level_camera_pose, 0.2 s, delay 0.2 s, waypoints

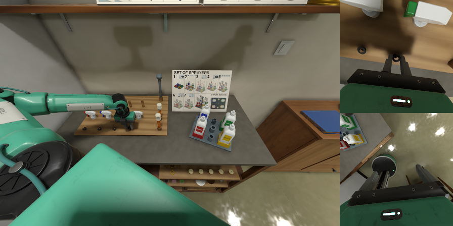R 514 194 89, 0 100 0, 87 0 -49, 110. L -260 586 442, -1 100 0, 100 1 -1, 23. Base. Head 29 46. Camera 1487, 0 72 70, 100 0 0
R628549272500600500587500451110 L435646360499600500600501499023 B500500500 E500500

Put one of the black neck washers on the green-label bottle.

R629549272500600500587500451110 L448628361499600501600501499020
